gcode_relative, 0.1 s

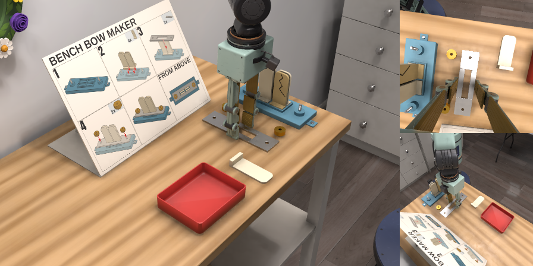R 695 -297 26, 0 0 -100, 95 32 0, 53. Base. Camera 1419 653 881, -43 -68 -60, -85 53 1

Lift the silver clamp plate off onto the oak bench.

G91 G1 X0.3 Y-0.1 Z-0.3 A0.0 B0.0 C0.0 S64.2
